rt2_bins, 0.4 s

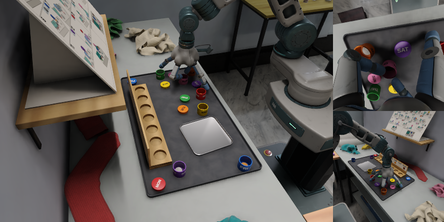R 440 -284 26, 3 -4 -100, 81 58 0, 26, tips 0 -22 127, 117 0 144, 0 23 127, -117 0 144. Base. Camera 746 526 650, -20 -70 -69, -96 28 -1

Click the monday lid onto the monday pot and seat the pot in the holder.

0 129 131 152 132 131 135 205 128 128 128 132 128 125 128 128 128 125 128 126 128 128 128
